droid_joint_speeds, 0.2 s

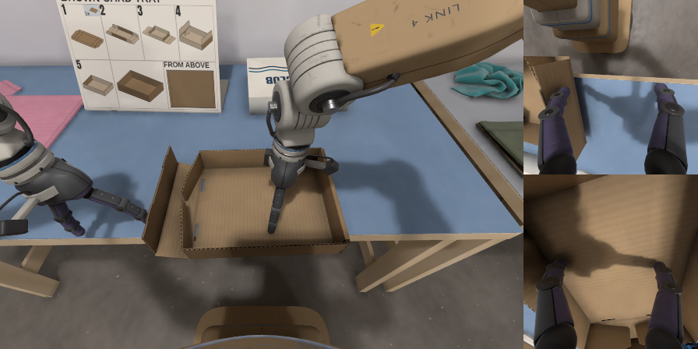R joints 122 -5 -122 95 -49 24 25, 375 -34 815, 1 7 -100, -97 22 0, 126, tips 0 -75 146, 0 75 147. L joints 122 58 -108 132 -72 23 78, 290 274 854, -8 -24 -97, -4 97 -24, 126, tips 0 75 146, 0 -71 147. Torso joints 373. Base. Head 0 52. Camera 109 3 1234, 62 0 -79, 0 -100 0

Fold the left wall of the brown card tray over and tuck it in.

[0.00, 0.00, 0.00, 0.00, 0.00, 0.00, 0.00, 0.06, 0.000, 0.000, 0.000, 0.000, 0.000, 0.000, -0.02, -0.16, 0.04, -0.09, 0.01, -0.01, 0.04, 0.00, 0.000, 0.000, 0.000, 0.000, 0.000, 0.000, 0.000, 0.000, 0.000, 0.00, 0.00, 0.00]
